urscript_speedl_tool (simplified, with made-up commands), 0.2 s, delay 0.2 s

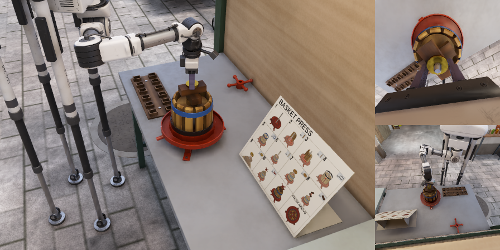R 11 778 1191, 0 100 0, -3 0 -100, 49. Base. Camera 1798, -1 64 77, 100 1 0

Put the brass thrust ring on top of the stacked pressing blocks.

speedl(in_tool([0.000, 0.000, 0.003, 0.02, 0.01, 0.00]), a=5)
rq_move(114)
set_base([0.000, 0.000, 0.00])
